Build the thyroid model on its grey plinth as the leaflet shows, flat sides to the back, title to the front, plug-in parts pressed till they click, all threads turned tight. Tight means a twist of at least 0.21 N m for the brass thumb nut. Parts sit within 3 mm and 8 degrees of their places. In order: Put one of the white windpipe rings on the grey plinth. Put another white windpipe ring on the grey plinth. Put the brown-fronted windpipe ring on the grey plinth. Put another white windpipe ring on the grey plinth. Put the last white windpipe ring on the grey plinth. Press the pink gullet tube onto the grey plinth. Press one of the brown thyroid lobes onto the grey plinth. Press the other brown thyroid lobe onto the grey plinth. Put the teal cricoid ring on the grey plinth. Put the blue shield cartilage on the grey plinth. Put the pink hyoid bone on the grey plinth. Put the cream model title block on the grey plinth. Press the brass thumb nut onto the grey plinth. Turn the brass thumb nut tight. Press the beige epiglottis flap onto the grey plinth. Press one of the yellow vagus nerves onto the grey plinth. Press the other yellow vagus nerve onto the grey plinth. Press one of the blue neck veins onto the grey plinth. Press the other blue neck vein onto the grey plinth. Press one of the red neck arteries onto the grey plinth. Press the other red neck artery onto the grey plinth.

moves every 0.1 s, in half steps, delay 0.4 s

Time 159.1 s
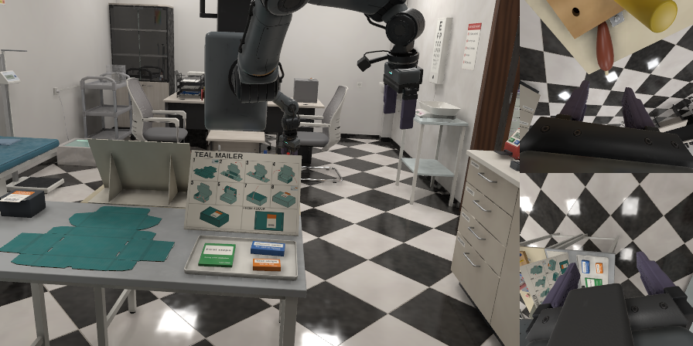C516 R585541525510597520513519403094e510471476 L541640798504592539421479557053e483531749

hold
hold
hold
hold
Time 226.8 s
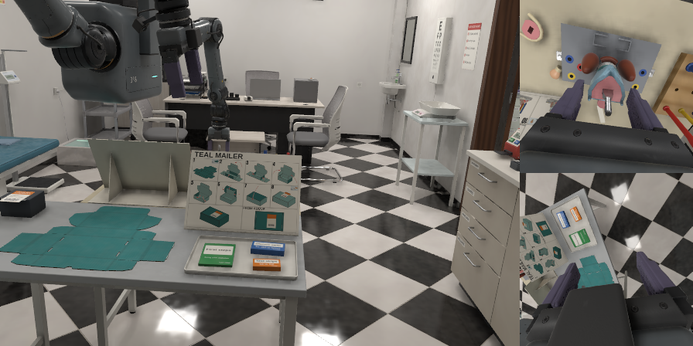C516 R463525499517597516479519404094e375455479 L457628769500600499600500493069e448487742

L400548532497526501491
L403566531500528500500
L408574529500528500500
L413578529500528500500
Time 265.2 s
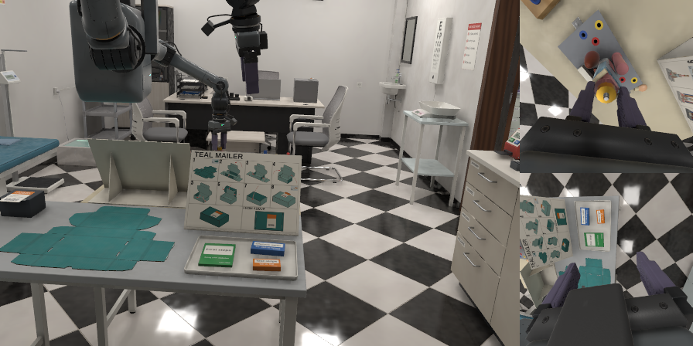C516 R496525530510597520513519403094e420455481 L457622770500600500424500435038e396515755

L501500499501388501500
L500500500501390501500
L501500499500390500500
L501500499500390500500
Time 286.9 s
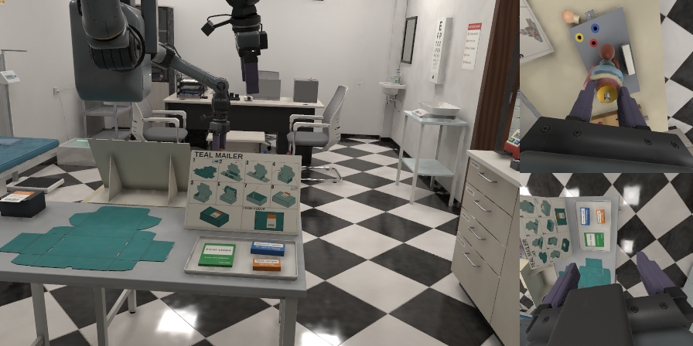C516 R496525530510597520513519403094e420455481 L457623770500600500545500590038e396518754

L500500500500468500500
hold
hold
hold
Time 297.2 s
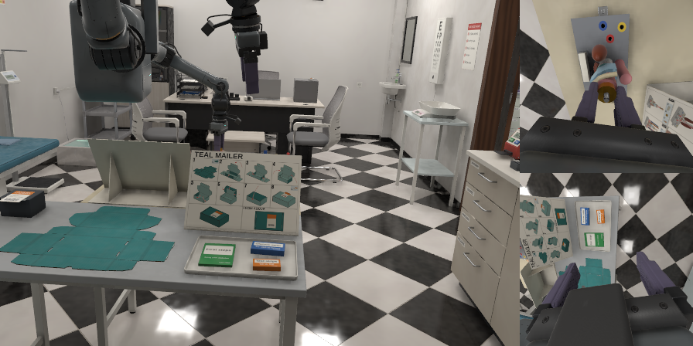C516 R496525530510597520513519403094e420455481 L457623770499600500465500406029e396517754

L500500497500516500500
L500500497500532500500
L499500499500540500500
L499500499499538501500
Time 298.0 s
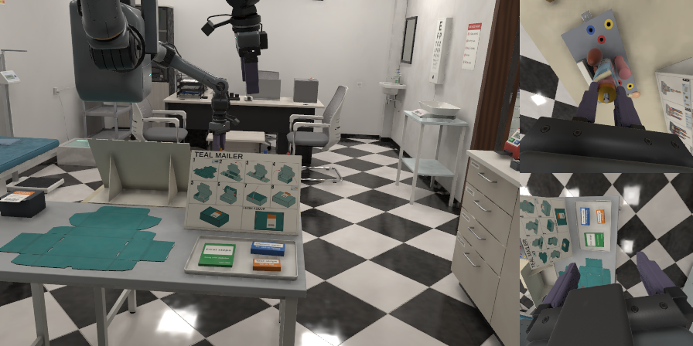C516 R496525530510597520513519403094e420455481 L457623770500600501437500422029e396517754

L499500499500502500510
L499500499500502500509
hold
hold
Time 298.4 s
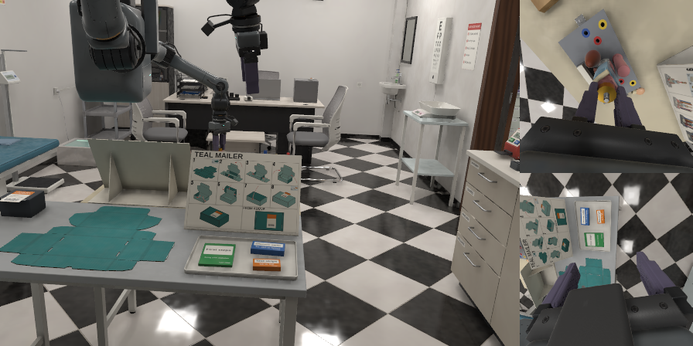C516 R496525530510597520513519403094e420455481 L457623770500600500430500429029e396517754

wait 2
L499496501
L494482503
L485470507500496500500
L459488516500476500500
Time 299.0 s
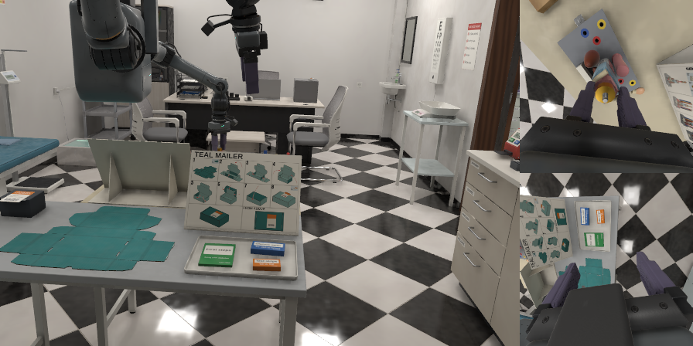C516 R496525530510597520513519403094e420455481 L457623770500600500429500430038e396517754

L435518526500454500500
L428534525500442500500
L435536521500436500500
L442536511500432500500
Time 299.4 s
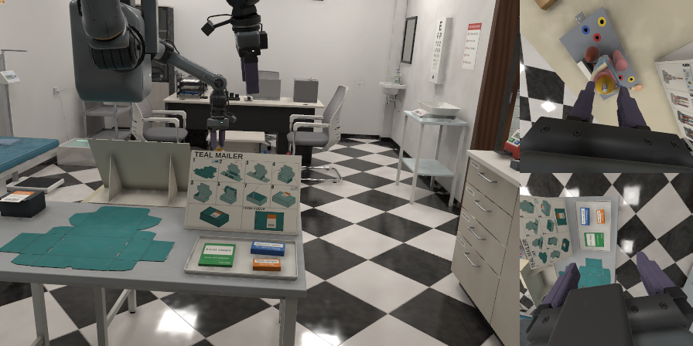C516 R496525530510597520513519403094e420455481 L454619771500600500432500427038e394513755

L445538499500430500503
L450538485500432500500
L456536474500432500504
L461534462500432500500
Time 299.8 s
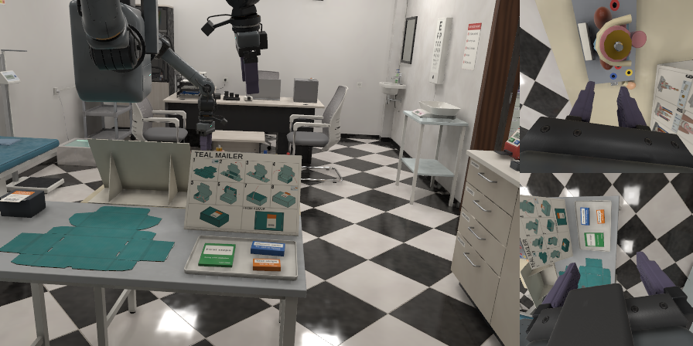C516 R496525530510597520513519403094e420455481 L439627776500600500471500404038e389507755

L464534457500432500500
L468536449500434500500
L470536448500438500500
L474540452500446500500
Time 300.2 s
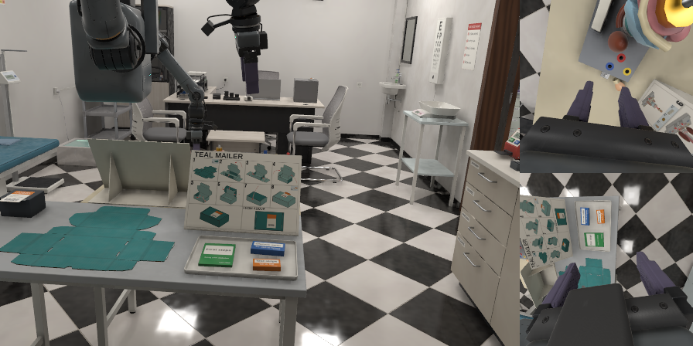C516 R496525530510597520513519403094e420455481 L429635772500600500524500403042e388505755

L478542462500456500500
L487540476500474500500
L496532493500488500500
L500518500
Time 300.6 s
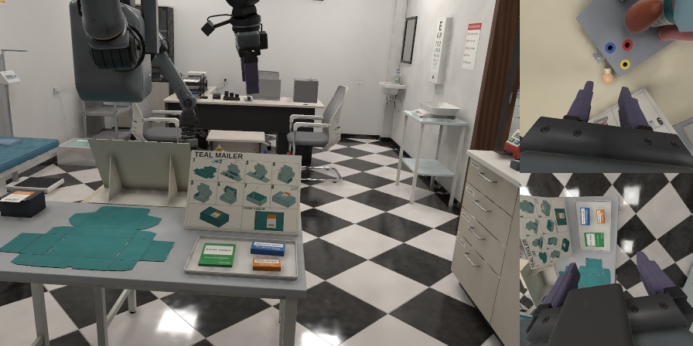C516 R496525530510597520513519403094e420455481 L421643762500600499567500426042e387506755

hold
hold
hold
L501520501501500501500
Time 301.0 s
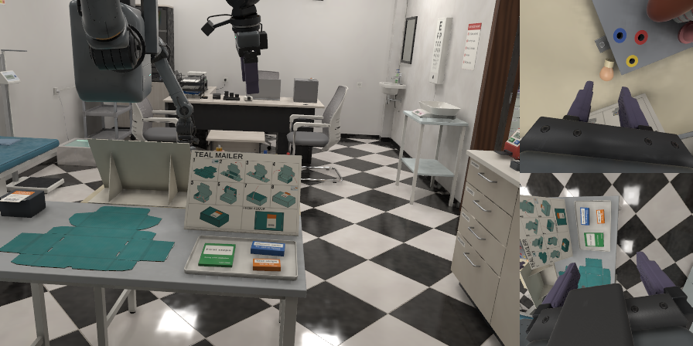C516 R496525530510597520513519403094e420455481 L419651757500600499579500439042e388512755

L501540504
L501552501
L500554503
L500546500
L500532500501502499460
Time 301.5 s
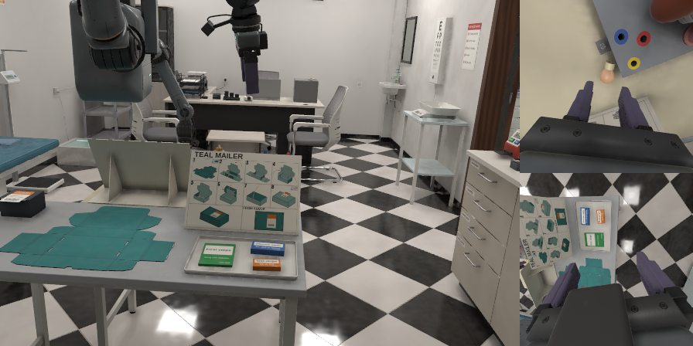C516 R496525530510597520513519403094e420455481 L419654758499600500579500439042e389515754

L501516501501502499460
L500504500500500500460
hold
hold
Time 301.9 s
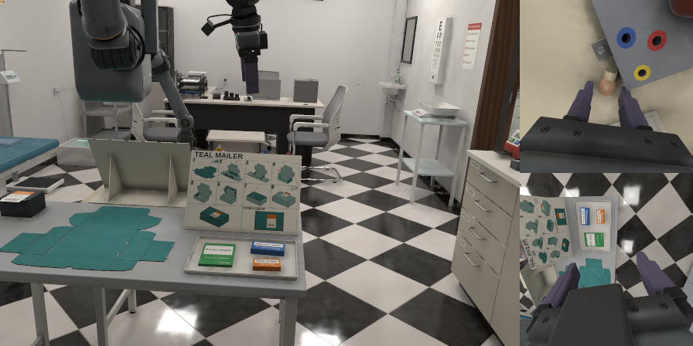C516 R496525530510597520513519403094e420455481 L419664758499600500579500439042e391525753

L501500501500500500470
L501496501
L500480500
L500458500
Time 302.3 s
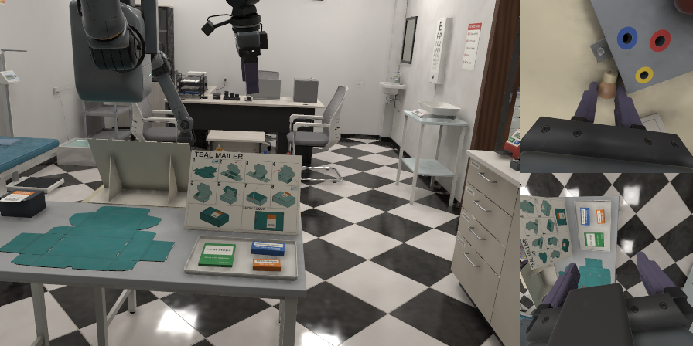C516 R496525530510597520513519403094e420455481 L419666758500600500579500438029e391527752

L499434501
L500412500
L501396499
L500386497
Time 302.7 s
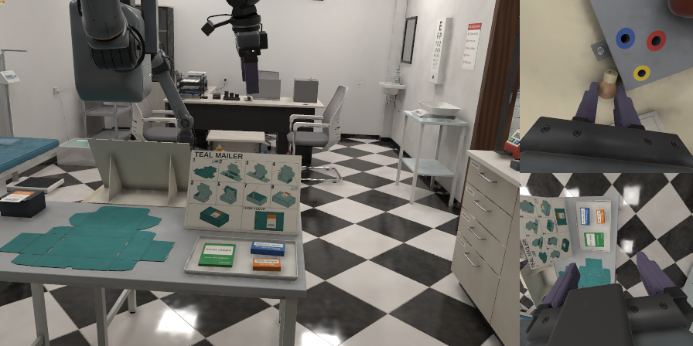C516 R496525530510597520513519403094e420455481 L420663758500600500579500438028e391525753

L497384492
L497384486
L498384479
L497386472e469404469
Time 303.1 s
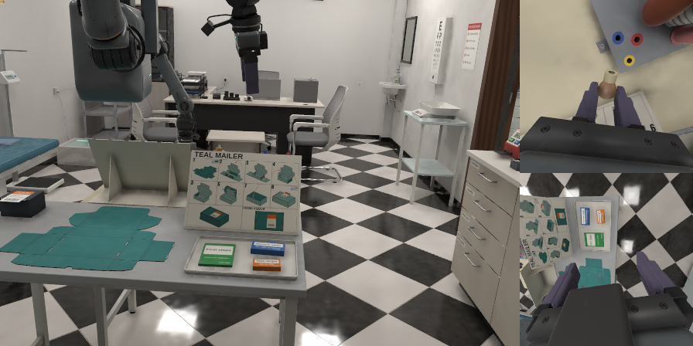C516 R496525530510597520513519403094e420455481 L420642758500600501579500438028e387508755

L494394469e466414464
L494402469
L495418473
L497434477
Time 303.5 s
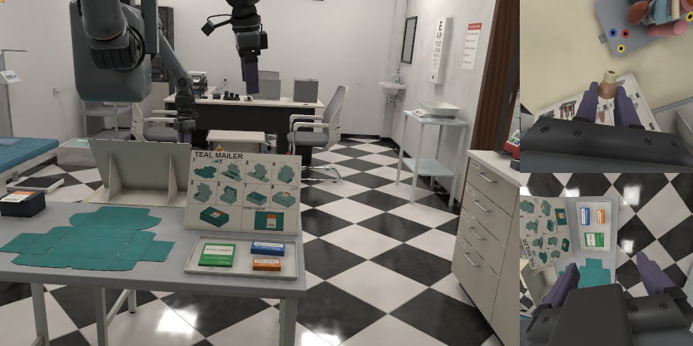C516 R496525530510597520513519403094e420455481 L419616754500600501579501438028e383484751

L498452484
L498468490
L500484494500500500500
hold
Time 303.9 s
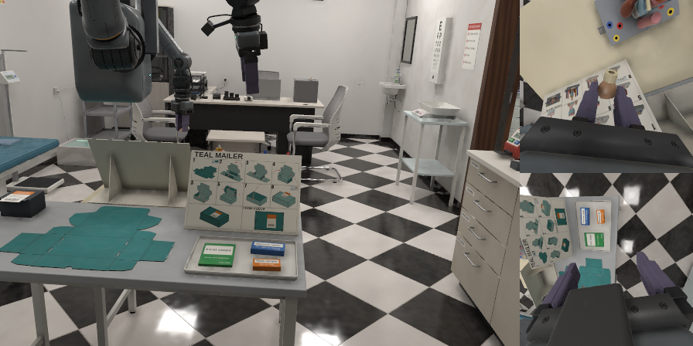C516 R496525530510597520513519403094e420455481 L418596748500600501578501438028e376466743

hold
hold
B502499499
B507497497
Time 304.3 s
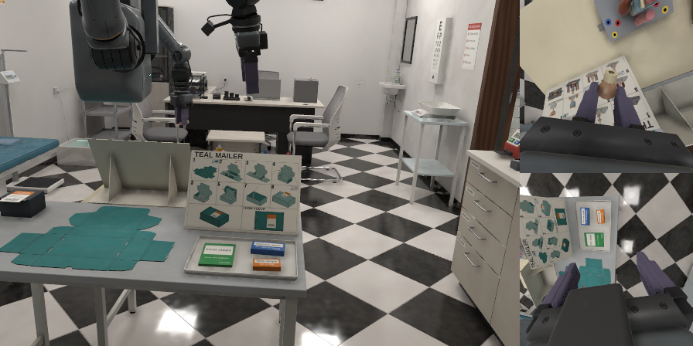C516 R496525530510597520513519403094e420455481 L417590746500600500578500438028e373460739

B514494494
B522491491
B530488488
B537485485
B542483482
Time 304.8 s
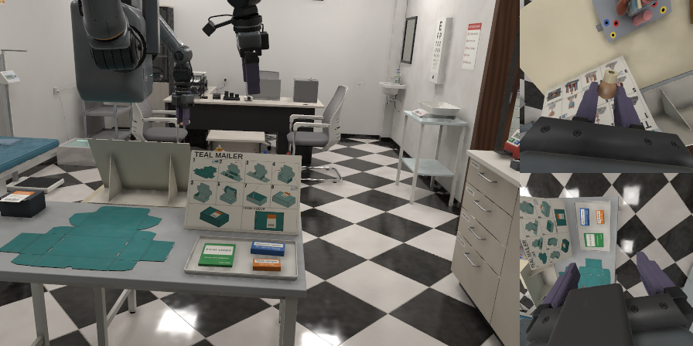C516 R497525529510597520513519403094e421455480 L420590745500600500578500438028e375460738

B547480480
B552478479
B556477477
B559475475
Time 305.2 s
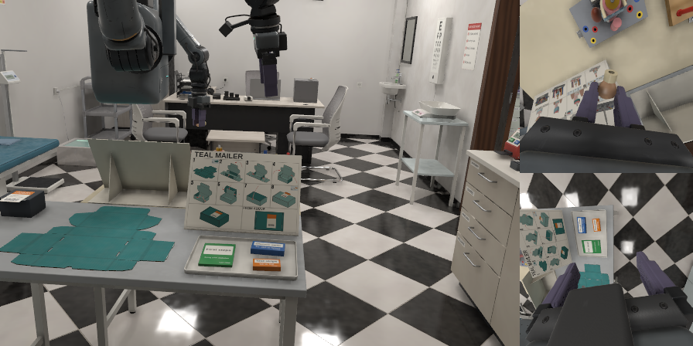C516 R508525520511597520509519402094e430455475 L441590740500600500576500434028e393460735

B562474474
B563473474
B563473474
B563473474
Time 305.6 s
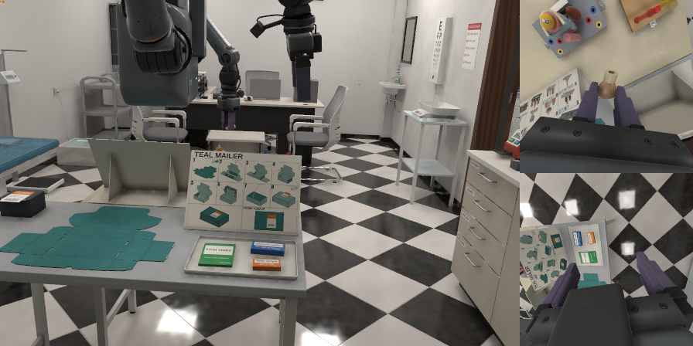C516 R527525505512597519502519402094e444455466 L474590728500600500571501429028e425460728

B561474475
B559475476
B556476476
B552478478
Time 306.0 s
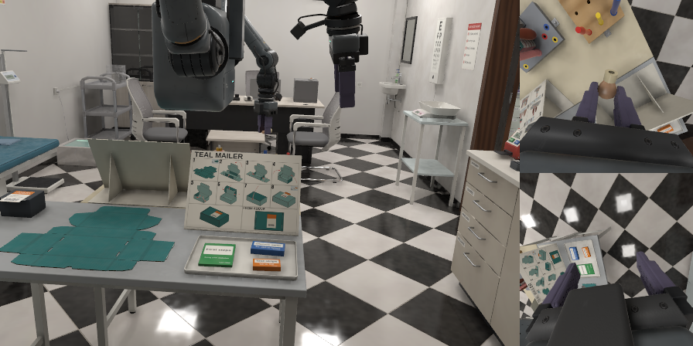C516 R547525485514597518494519402094e462455453 L513590712500600500565501424028e464460715

B547481480
B542483483
B536485485
B529488488
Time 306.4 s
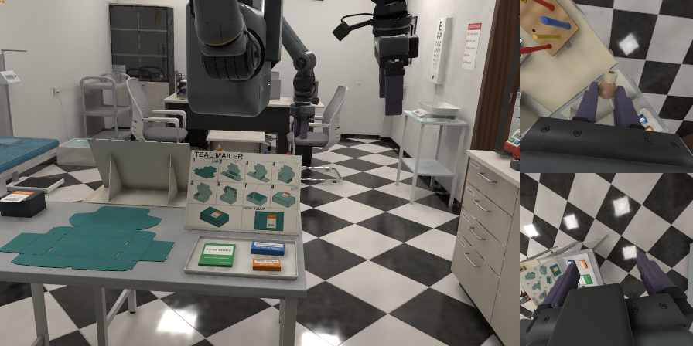C516 R565525465515597517487519403094e477455440 L548590694500600500559500419028e499460701

B522491491
B515494494
B508497497
hold
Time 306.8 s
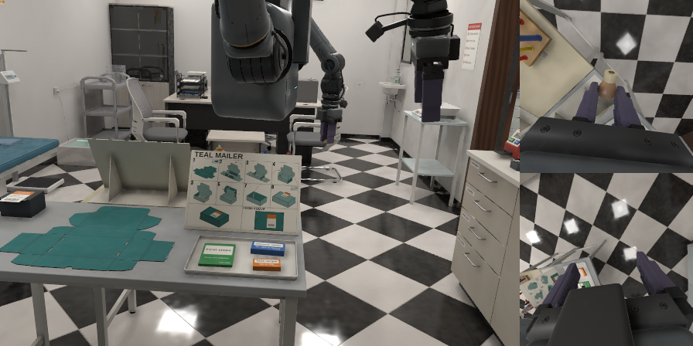C516 R575525453516597516482519403094e488455429 L569590682500600500555500416028e524460689

hold
hold
hold
L499498502
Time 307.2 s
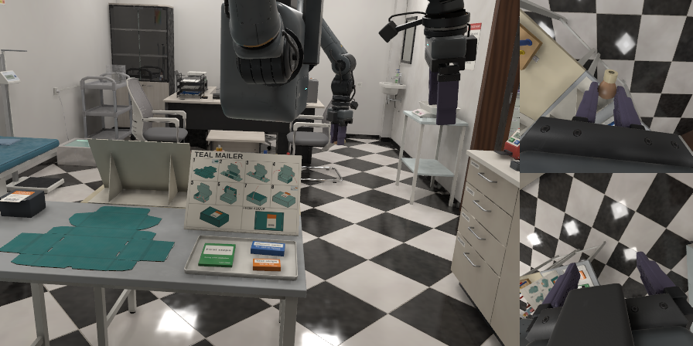C516 R579525447516597516480519404094e492455425 L578590676500600500553501415028e533460684

L492486507504504500500
L482476516509510500500
L457484535513518500500
L432500552517526501500
L417508565524532505500
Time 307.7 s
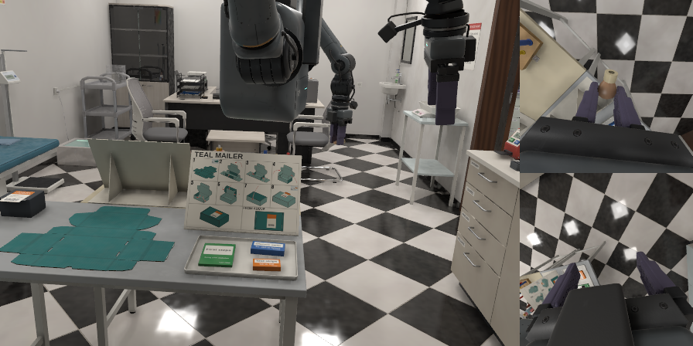C516 R579525447516597516480519404094e492455425 L577590676500600500553500415028e533460684

L413510570531536505500
L412510572532540506500
L412512572534542511500
L414512571537544515500
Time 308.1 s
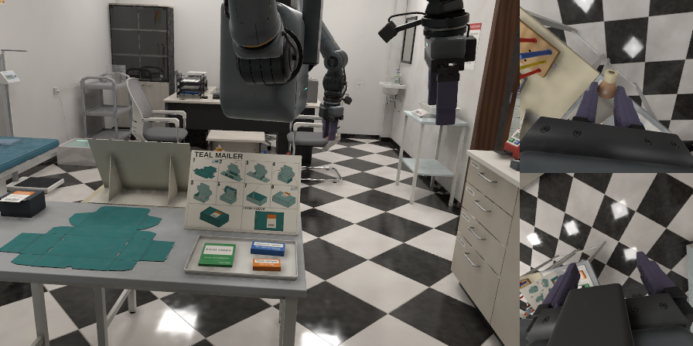C516 R579525447516597516480519404094e492455425 L568587684500599510541509409028e528454680

L415512569538544518500
L415512569538544522500e482530520
L418512568541544526500e482542529
L419510566542542528500
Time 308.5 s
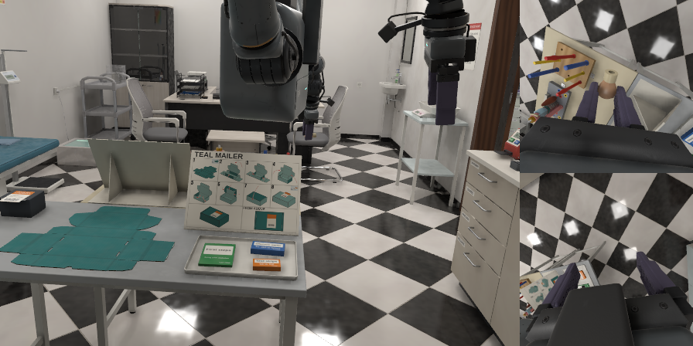C516 R579525447516597516480519404094e492455425 L549590700502594534512533407028e525452678

L420508564540538532500e502572543
L425508562540534534500e516588547
L431508559538530533500e549612551
L438506553534526531500e592636549
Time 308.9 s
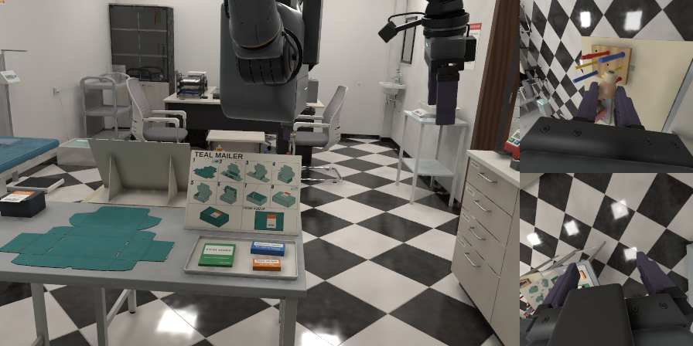C516 R579525447516597516480519404094e492455425 L530592715503580560475558423028e522458682

L445506547530522529500e602650536
L448508542529518529500e580648517
L442512544530516529500
L434514549532516535500
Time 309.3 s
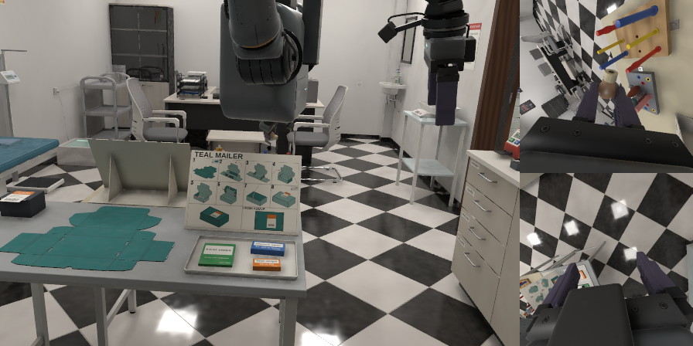C516 R579525447516597516480519404094e492455425 L513594729504560580442567453028e527477692

L440514543530514531500
L461508526519508520500
L481504513510502511500
L488504508506500507500
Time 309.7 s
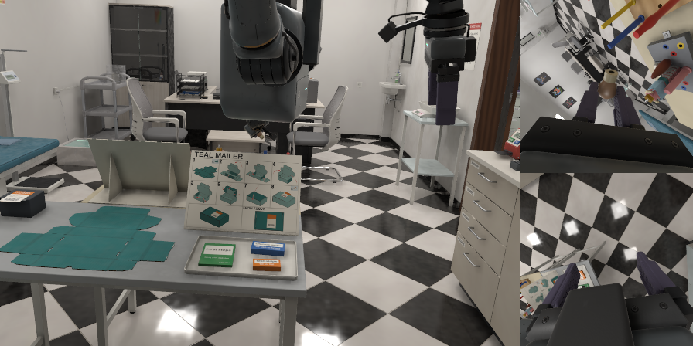C516 R579525447516597516480519404094e492455426 L500595740505541591422559478028e543507697

L486508507506500507500
L485506509506500507500
L489500510506500507500
L489502510506500507500
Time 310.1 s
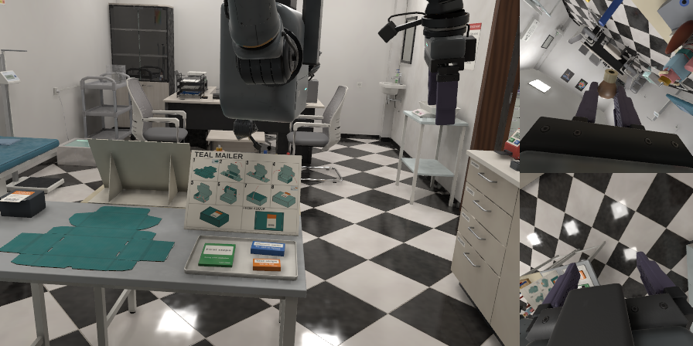C516 R579525447516597516480519404094e492455425 L490596747506526596412547493028e544518696

L485502509506500507500
L485500509508500506500
L486500511508500506500
L483500512507500508500
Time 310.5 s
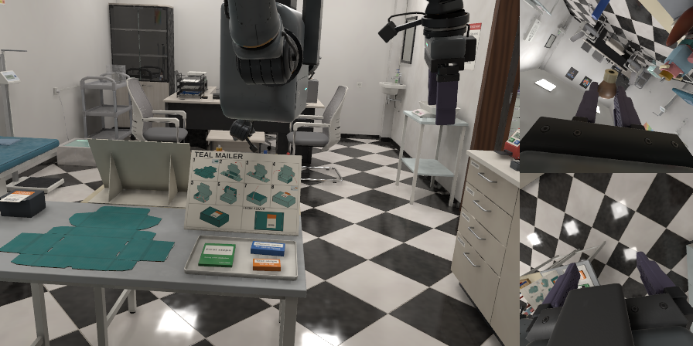C516 R579525447516597516480519404094e492455425 L487597750506523597409542496028e543517696

L469506523513502515500
L440510545522504528500
L414510557530502536500
L411514558529500533500e403574471
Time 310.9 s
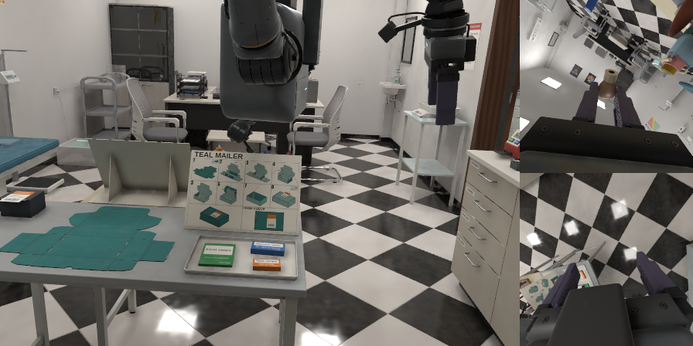C516 R579525447516597516480519404094e492455425 L484597752506518598407537499028e538518696

L424520551524500529500e417580460
L439524540517498521500
L456526528511496514500
L483528514506498507500
